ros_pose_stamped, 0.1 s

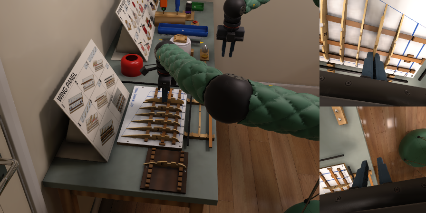R 658 -260 167, 0 1 -100, -98 -21 0, 21. L 851 22 71, 0 0 -100, 21 -98 -1, 3. Camera 535 1076 878, 24 -75 -61, -95 -32 2
right_pose: {position: {x: 0.6581, y: -0.2596, z: 0.1674}, orientation: {x: -0.776, y: 0.630, z: 0.002, w: 0.003}}
right_gripper: {position: 0.0208}
left_pose: {position: {x: 0.8508, y: 0.0217, z: 0.0713}, orientation: {x: -0.995, y: -0.103, z: 0.002, w: 0.002}}
left_gripper: {position: 0.0028}

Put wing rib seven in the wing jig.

right_pose: {position: {x: 0.6583, y: -0.2596, z: 0.1675}, orientation: {x: -0.776, y: 0.630, z: 0.002, w: 0.004}}
left_pose: {position: {x: 0.8660, y: -0.0307, z: 0.0704}, orientation: {x: -0.995, y: -0.103, z: 0.000, w: 0.001}}
left_gripper: {position: 0.0000}
